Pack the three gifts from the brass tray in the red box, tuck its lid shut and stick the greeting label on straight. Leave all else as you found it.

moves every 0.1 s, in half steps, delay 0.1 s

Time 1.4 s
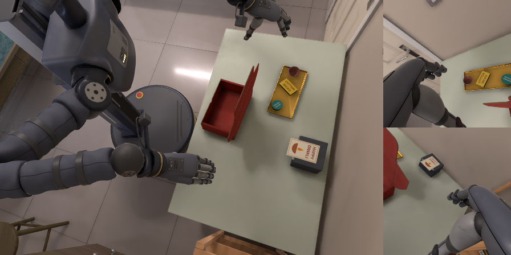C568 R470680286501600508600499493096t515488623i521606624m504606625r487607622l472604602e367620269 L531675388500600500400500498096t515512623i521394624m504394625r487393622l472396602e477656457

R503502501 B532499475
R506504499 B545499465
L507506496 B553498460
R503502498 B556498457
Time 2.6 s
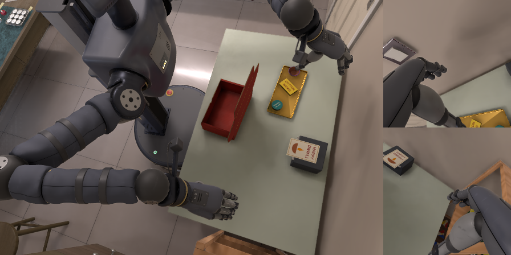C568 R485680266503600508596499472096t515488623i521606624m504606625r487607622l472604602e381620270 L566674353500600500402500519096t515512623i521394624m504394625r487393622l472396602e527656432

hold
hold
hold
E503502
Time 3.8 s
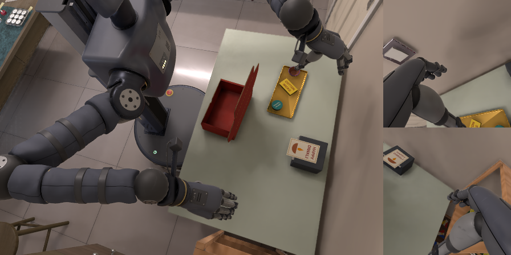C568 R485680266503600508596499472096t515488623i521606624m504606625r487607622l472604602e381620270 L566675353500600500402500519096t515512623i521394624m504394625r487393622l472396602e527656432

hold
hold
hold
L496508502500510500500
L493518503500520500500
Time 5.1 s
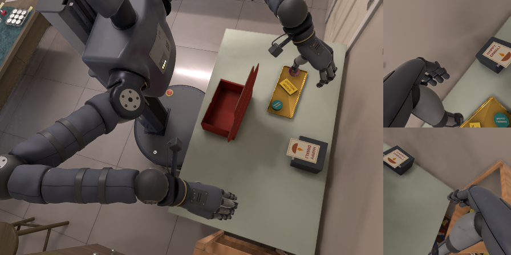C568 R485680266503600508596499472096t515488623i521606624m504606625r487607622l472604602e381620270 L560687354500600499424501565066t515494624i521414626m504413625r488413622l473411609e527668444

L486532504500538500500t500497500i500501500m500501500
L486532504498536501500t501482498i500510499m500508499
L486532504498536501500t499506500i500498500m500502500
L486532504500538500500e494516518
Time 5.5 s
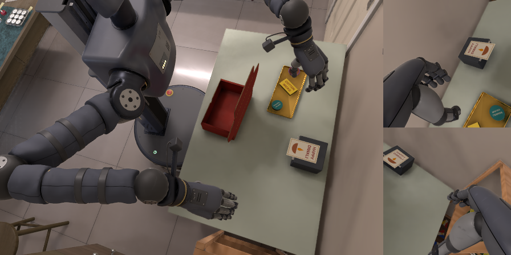C568 R485680266503600508596499472096t515488623i521606624m504606625r487607622l472604602e381620270 L557695355500600499445501583046t516480624i521421625m504417625r488416622l473414609e526674448

L487532505500538500500
L487532505498536501500m500499500
L486532504498536501500
L486532504500538500500
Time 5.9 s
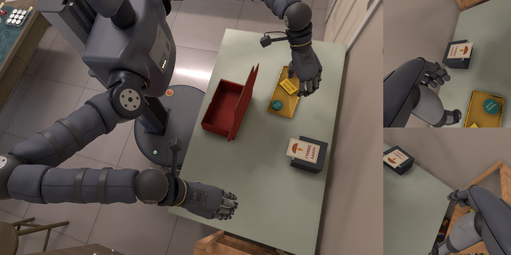C568 R485680266503600508596499472096t515488623i521606624m504606625r487607622l472604602e381620270 L554702356499600498473502596058t515489624i521417626m504416625r488416622l473414609e524679451

L486532504500538500500
L486532504499536498500
L486534504499536498500
L486534504500538500500
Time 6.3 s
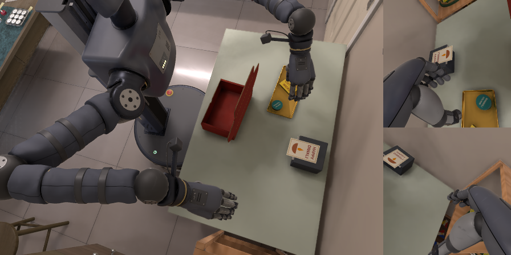C568 R485680266503600508596499472096t515488623i521606624m504606625r487607622l472604602e381620270 L551710357500600498501502600058t515489624i521417626m504416625r488416622l473414609e523683451

L486534504498538501500
L486534504498538501500
L488534503500536500500
L486538504500536500500
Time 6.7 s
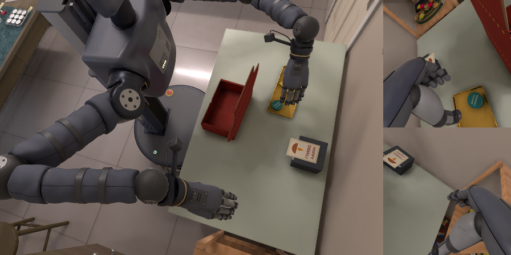C568 R485680266503600508596499472096t515488623i521606624m504606625r487607622l472604602e381620270 L548716357499600497526503597058t515489624i521417626m504416625r488416622l473414609e522686449

L486544504500536500500
L488550503500536500500
L490546502500526500500
L494536502500514500500
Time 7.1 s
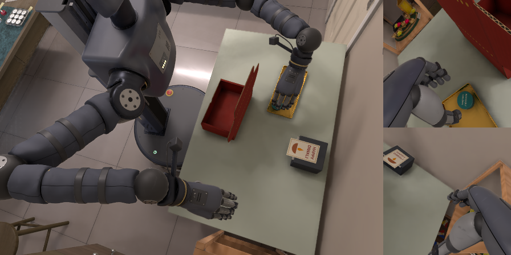C568 R485680266503600508596499472096t515488623i521606624m504606625r487607622l472604602e381620270 L546726358498600498550503587058t515489624i521417626m504416625r488416622l473414609e521690445

L498520501
hold
hold
hold
L500512500499500498500
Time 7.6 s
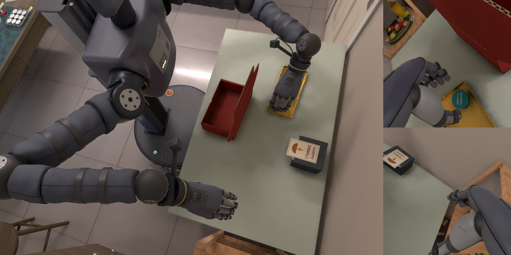C568 R485680266503600508596499472096t515488623i521606624m504606625r487607622l472604602e381620270 L545730358498600498553503585058t515489624i521417626m504416625r488416622l473414609e521692443

L503528501
L503540501
L500542500e497512497
L500538500
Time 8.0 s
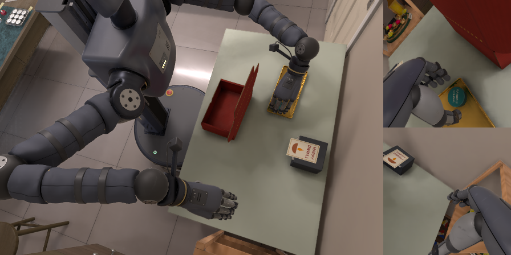C568 R485680266503600508596499472096t515488623i521606624m504606625r487607622l472604602e381620270 L546736358499600497553503585058t515489624i521417626m504416625r488416622l473414609e520694443

L501528502
L502514506
L506504508
L507500512502500499500
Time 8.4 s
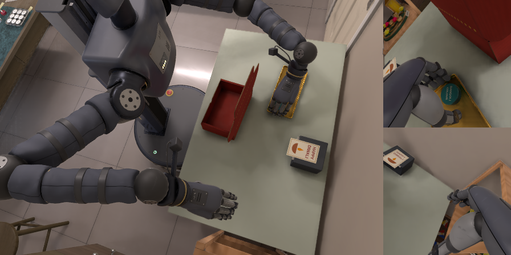C568 R485680266503600508596499472096t515488623i521606624m504606625r487607622l472604602e381620270 L546741359499600497553503585058t515489624i521416626m504416625r488416622l473414609e519696443

L507500512
L504502505
L499506498
hold
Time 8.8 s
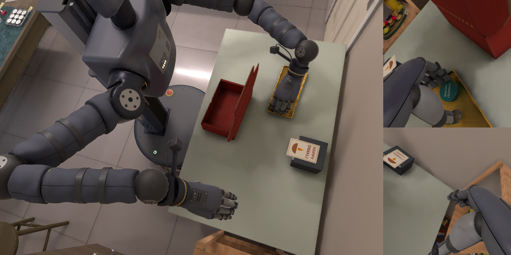C568 R485680266503600508596499472096t515488623i521606624m504606625r487607622l472604602e381620270 L547741360499600498553502585058t515489624i521416626m504416625r488416622l473414609e519696444

hold
Lt500496500i500503500m500504500r500504500l500503500
Lt500495500i500504500m500505500r500505500l500504500
Lt500495500i500504500m500505500r500505500l500504500
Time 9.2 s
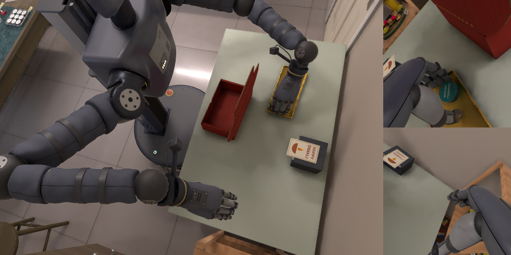C568 R485680266503600508596499472096t515488623i521606624m504606625r487607622l472604602e381620270 L547742360499600498553502585055t515488624i521418626m504418625r488418622l473416610e519696444

Lt500496500i500505500m500505500r500505500l500503500
Lt500496500i500505500m500505500r500505500l500503500
Lt500496500i500506500m500505500r500505500l500504500
Lt500496500i500506500m500505500r500505500
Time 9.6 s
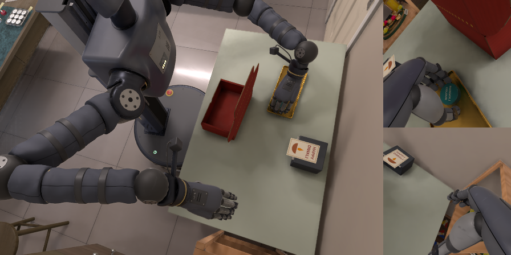C568 R485680266503600508596499472096t515488623i521606624m504606625r487607622l472604602e381620270 L547742360499600498553502585043t515482624i521424626m504425625r488424622l473420610e519696444

Lt500496500i500506500m500505500r500505500l500504500
Lt500496500i500507500m500505500r500505500l500503500
Lt500499500i500503500m500501500r500506500l500505500
Lt501494499i500504499r500505500l500508500
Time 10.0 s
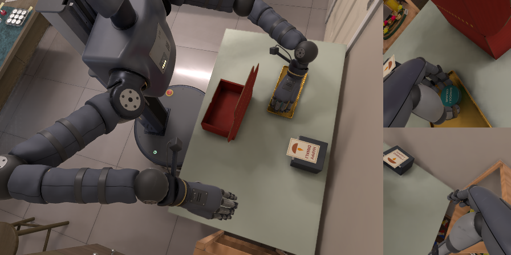C568 R485680266503600508596499472096t515488623i521606624m504606625r487607622l472604602e381620270 L547742360499600498553502585037t515481625i521429626m504429626r488431622l473425610e519696444

Lt501488498i500505498m500501499
L500498500t501485497i500507498m500503499
L500484500t501487497
L500466500t501487498i499510498m500505499r500501500l500502500
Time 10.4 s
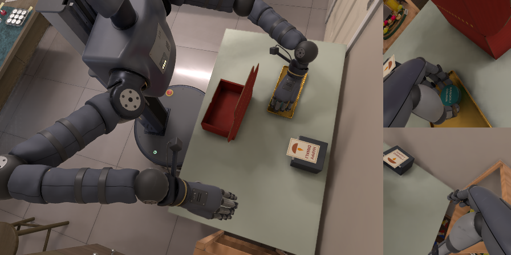C568 R485680266503600508596499472096t515488623i521606624m504606625r487607622l472604602e381620270 L547741360499600498553502585035t515479624i521429626m504429625r488435622l472432610e519696444

L500458500
L498460501t501488498r500501500
L498476501
L500492500
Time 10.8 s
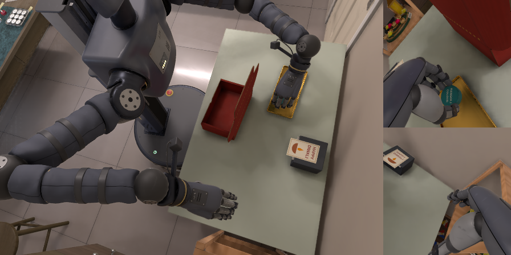C568 R485680266503600508596499472096t515488623i521606624m504606625r487607622l472604602e381620270 L547733360499600498553502585034t515479624i521430626m504429625r488436622l472434610e520693444

hold
hold
L502484504
L502464510
L505436522498498501500
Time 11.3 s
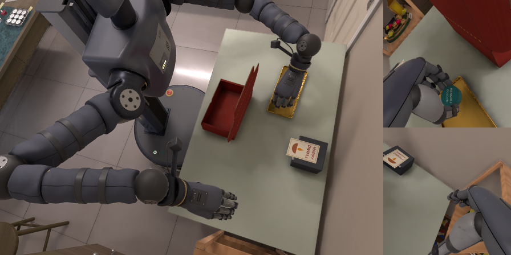C568 R485680266503600508596499472096t515488623i521606624m504606625r487607622l472604602e381620270 L547732360499600498553502585034t515479624i521430626m504429625r488436622l472434610e521693444

L505414533498496501500e510462535
L503404542497494499500e510456544
L499402548498494501500
L490406552498494501500
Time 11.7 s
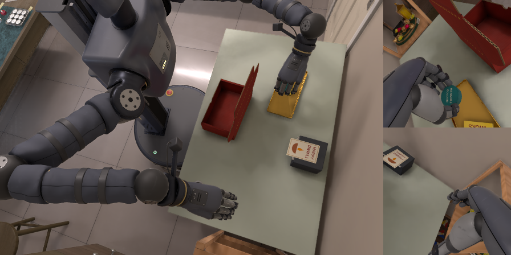C568 R485680266503600508596499472096t515488623i521606624m504606625r487607622l472604602e381620270 L548712368500600496551503586034t515479624i521430626m504429625r488436622l472434610e523683454

L478408557500494500500
L462418559500494500500
L447430559498492501500
L429448558498492501500e477486573
